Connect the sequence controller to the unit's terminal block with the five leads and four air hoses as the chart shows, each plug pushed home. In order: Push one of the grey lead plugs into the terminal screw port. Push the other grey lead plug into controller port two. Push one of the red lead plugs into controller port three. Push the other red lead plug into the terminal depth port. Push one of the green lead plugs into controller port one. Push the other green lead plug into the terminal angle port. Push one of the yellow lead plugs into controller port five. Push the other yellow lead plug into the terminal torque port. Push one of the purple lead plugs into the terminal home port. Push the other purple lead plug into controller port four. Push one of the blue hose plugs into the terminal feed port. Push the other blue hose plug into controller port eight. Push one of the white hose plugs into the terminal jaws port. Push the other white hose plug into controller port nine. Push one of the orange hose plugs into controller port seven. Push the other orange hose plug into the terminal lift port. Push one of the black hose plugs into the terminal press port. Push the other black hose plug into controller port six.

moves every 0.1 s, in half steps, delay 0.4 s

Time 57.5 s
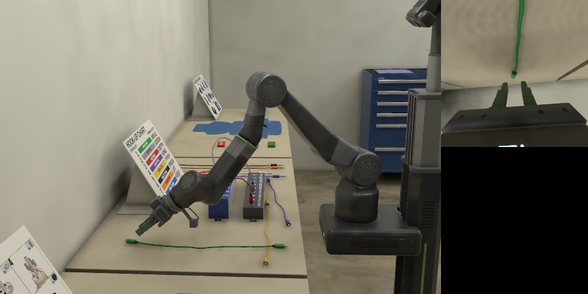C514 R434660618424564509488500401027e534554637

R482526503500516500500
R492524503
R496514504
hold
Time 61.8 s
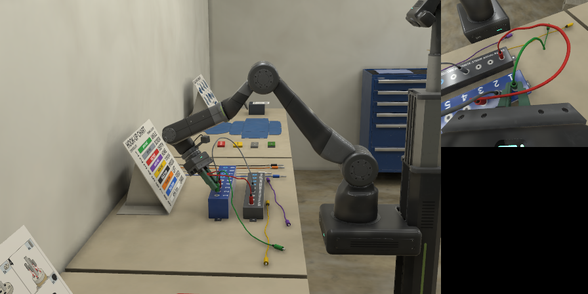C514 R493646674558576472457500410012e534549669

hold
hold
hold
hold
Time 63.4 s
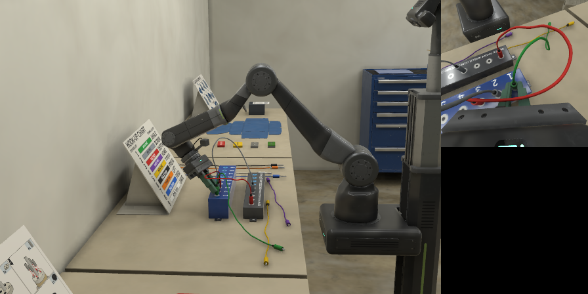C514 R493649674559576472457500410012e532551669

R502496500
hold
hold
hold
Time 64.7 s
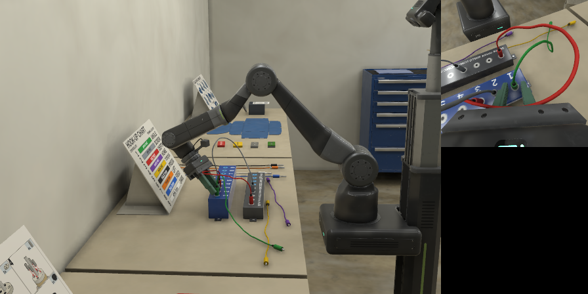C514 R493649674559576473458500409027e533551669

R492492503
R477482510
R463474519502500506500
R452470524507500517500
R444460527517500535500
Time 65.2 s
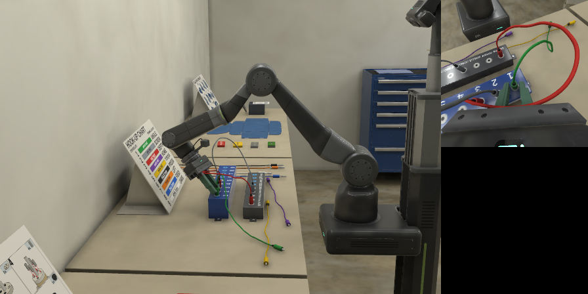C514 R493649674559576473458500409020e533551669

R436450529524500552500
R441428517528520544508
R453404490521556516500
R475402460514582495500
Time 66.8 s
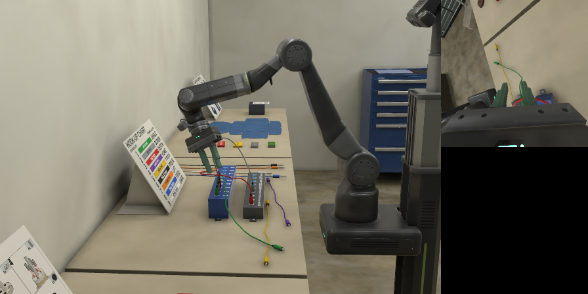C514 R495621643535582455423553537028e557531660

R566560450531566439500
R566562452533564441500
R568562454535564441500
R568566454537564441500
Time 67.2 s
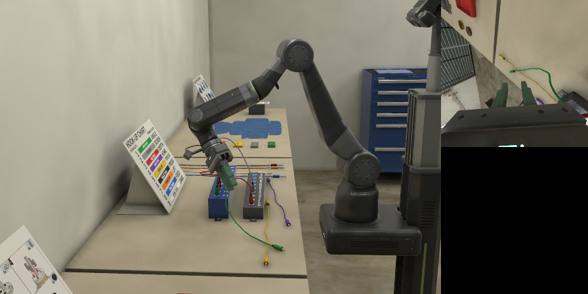C514 R509632630543573447481565574028e558531657

R568566450537562443500
R560562453534552451500
R543552464525538464500
R526534478514524479500
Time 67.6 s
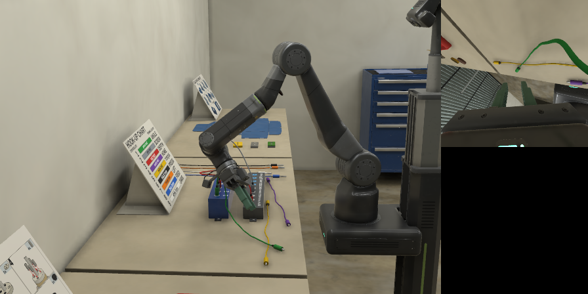C514 R523646619548567443544538581028e554533653

R511514491
hold
R502500502500500500500
hold
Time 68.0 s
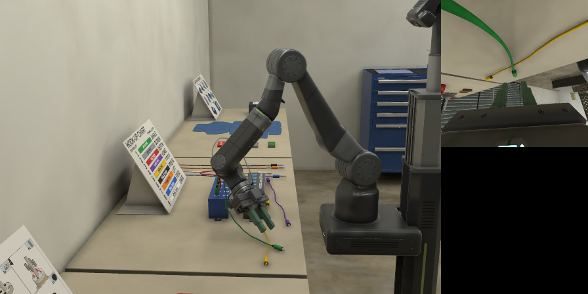C514 R534659610549564441576502565028e550538646

hold
R513510487500492502500
R526522474500484502500
R527528468500482502500
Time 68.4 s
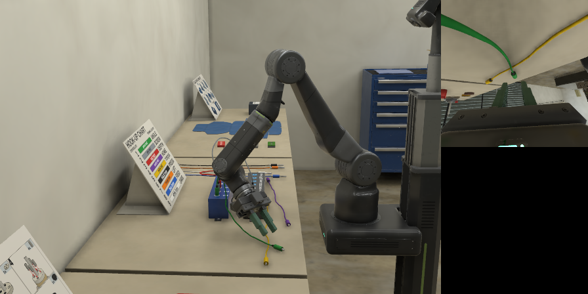C514 R534660610549564440578499563028e549538645

R524528474500484502500
R517526485
R509524493
R504514500500500500500
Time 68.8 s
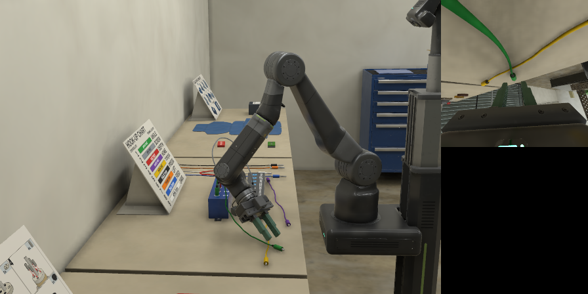C514 R538663606553564444573500569028e548540642

hold
hold
R502498502500500500472
hold
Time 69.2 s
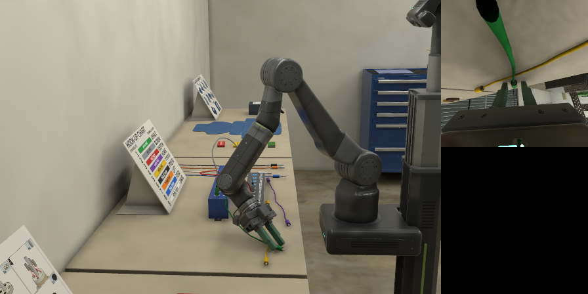C514 R540669603555565447569500572028e545544637

hold
hold
R502500500
hold
hold
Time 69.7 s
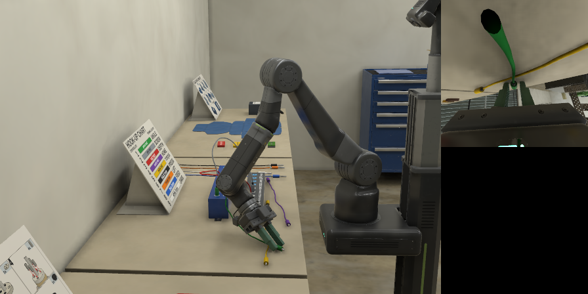C514 R540669603555565448569500573013e544544636

hold
R502476500498500502500
R504450502497496506500
R510428505484482525500
R515422509472466544500
R515416517464454555500
R514414523463448559500
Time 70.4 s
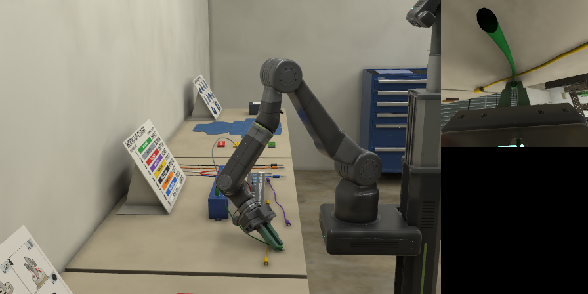C514 R540667603555564447569501573012e546543637

R510412529465446559500
R509410533467446561500
R503408542467446563500
R500406552469446563500
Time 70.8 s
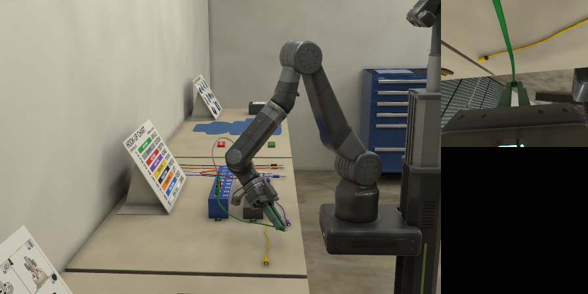C514 R542651604548570447547531583012e563530643

R495406565473450564500
R492408573477454564500
R491418587483464562500
R488434597489474557500
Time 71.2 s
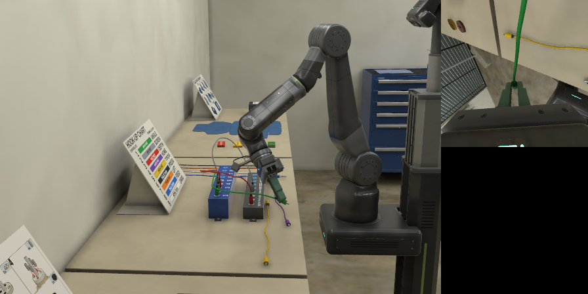C514 R544632612536575445492562578012e586519654

R487458609496490552500
R486484618500504544500
R488514619503520536500
R489542615506530528500
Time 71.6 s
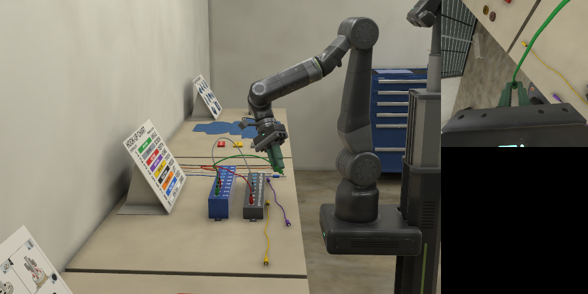C514 R542613627518578441440557556012e610516663

R493566607510536521500
R492580601509540517500
R492588595509540515500
R493594591511540513500
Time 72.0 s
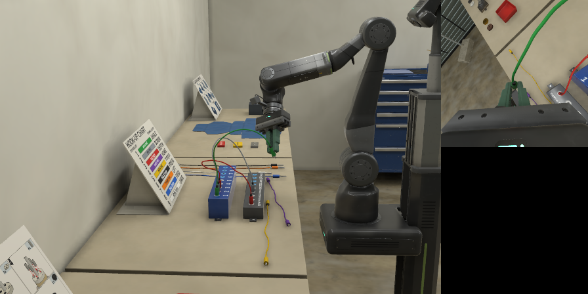C514 R539608651491579439425535556012e623516662

R493598589513536513500
R493596587513530515500
R486590577515524515500
R479582564515518515500
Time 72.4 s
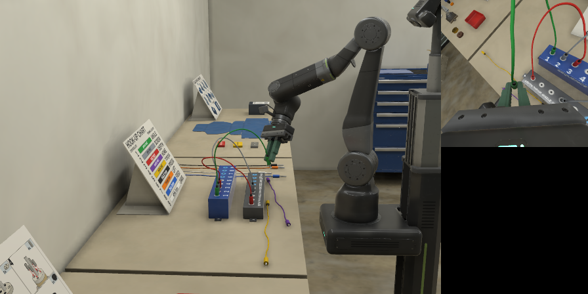C514 R538623673464579450438521576012e617516661

R470558531511510509500
R462536503506504503500
R461520485
R464514483
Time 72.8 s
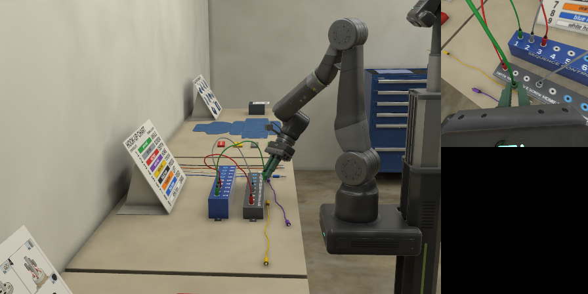C514 R536643691446577466454507589012e600517673

R479506488
R494502495500500502500
hold
hold
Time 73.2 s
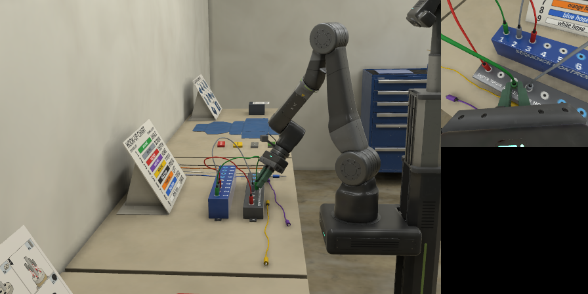C514 R528652694442577473458500591012e588520682

R500504498
R500508498
R500512498
R500514500
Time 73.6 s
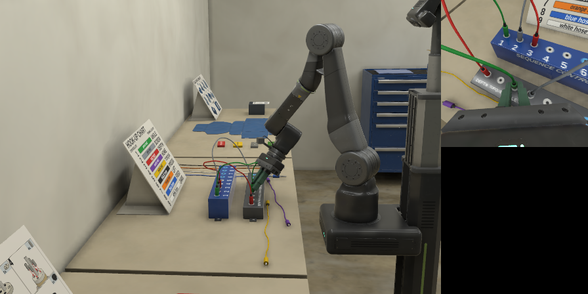C514 R526653692441576473458499591012e586521682

R502520500
R502524500
R502522500
R502512500
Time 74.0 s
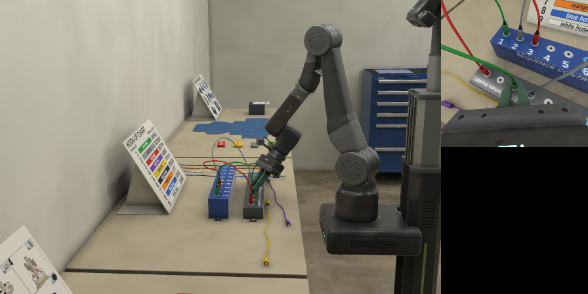C514 R525654692441576473458499591012e584522683

R502506500
R502498500
R502496500
hold
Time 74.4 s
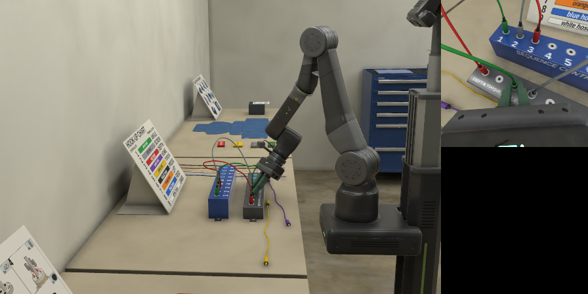C514 R525657692440575473458499591012e581523687

hold
R502496500500500500515
R502496500500500500508
hold
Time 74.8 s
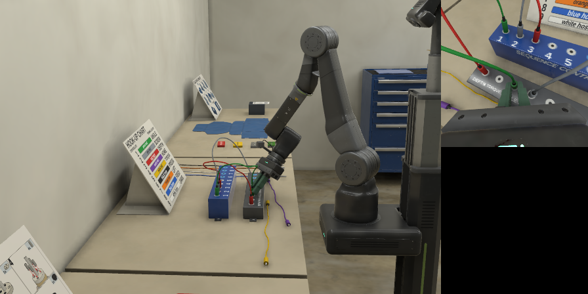C514 R525657692441576473458500591012e582523685

hold
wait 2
R504498500
R519486507
R533470513
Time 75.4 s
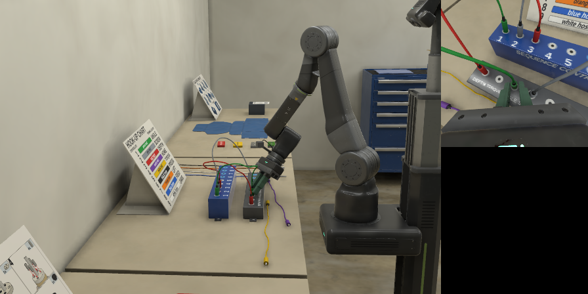C514 R525656692441576473458500591020e582522685

R544450518
R543436515498502498500
R535432491485510491500
R523440458470520482508
